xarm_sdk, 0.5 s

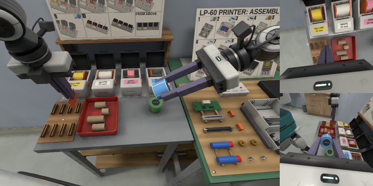R 417 2 151, -24 83 -50, 96 28 0, 50. L 378 312 91, 16 4 -99, 27 -96 0, 2. Base. Head 12 49. Camera 146 17 427, 65 14 -75, 21 -98 0
right.set_servo_cartesian([416.7, 1.5, 150.8, 179.9, -59.8, 106.3])
right.set_gripper_position(330)
left.set_servo_cartesian([377.5, 312.5, 91.4, 179.8, -9.3, 15.9])
left.set_gripper_position(12)
base.move(0.0, 0.0, 0.0)
head.move(12.2, 48.6)

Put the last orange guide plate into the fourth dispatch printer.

right.set_servo_cartesian([416.9, 1.5, 150.9, 180.0, -59.8, 106.3])
right.set_gripper_position(268)
left.set_servo_cartesian([441.6, 235.4, 122.9, 179.9, -10.3, 15.9])
left.set_gripper_position(3)
base.move(0.0, 0.1, 0.0)
